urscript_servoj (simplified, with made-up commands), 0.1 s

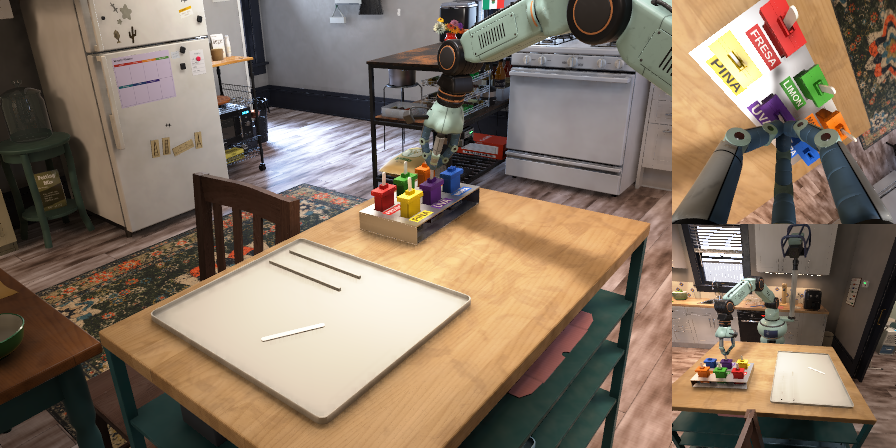R joints 15 49 59 6 52 44, 688 -171 150, 27 -1 -96, 46 -88 14, 0, tips 0 -8 147, 6 3 146, -7 3 147. Torso joints 305. Base. Camera -31 920 574, 63 -66 -40, -74 -67 -6
servoj([0.2644, 0.8468, 1.0326, 0.1072, 0.9062, 0.7614])
rq_move(255)
set_thumb([0.000, -0.008, 0.147])
set_index([0.006, 0.003, 0.146])
set_middle([-0.007, 0.003, 0.147])
set_torso([0.305])
set_base([0.000, 0.000, 0.0000])

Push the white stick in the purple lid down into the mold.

servoj([0.2748, 0.7906, 1.1237, 0.1520, 0.8224, 0.6938])
rq_move(251)
set_thumb([0.000, -0.013, 0.147])
set_index([0.010, 0.005, 0.146])
set_middle([-0.011, 0.006, 0.147])
